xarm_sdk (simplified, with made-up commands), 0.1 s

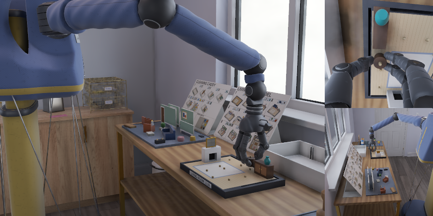R 785 -621 65, -4 0 -100, -98 -21 4, 22, tips 0 -22 176, 15 22 178, -15 21 178. Base. Camera 196 -1858 508, 19 96 -18, 98 -20 -2
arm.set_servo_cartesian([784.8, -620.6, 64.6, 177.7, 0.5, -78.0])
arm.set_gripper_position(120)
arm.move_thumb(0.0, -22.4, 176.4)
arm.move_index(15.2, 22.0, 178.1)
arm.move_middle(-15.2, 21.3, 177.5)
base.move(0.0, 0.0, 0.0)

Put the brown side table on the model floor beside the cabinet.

arm.set_servo_cartesian([784.2, -620.7, 54.8, 178.5, 0.2, -78.0])
arm.set_gripper_position(35)
arm.move_thumb(0.0, -15.4, 174.3)
arm.move_index(15.2, 14.8, 175.9)
arm.move_middle(-15.2, 17.9, 176.3)
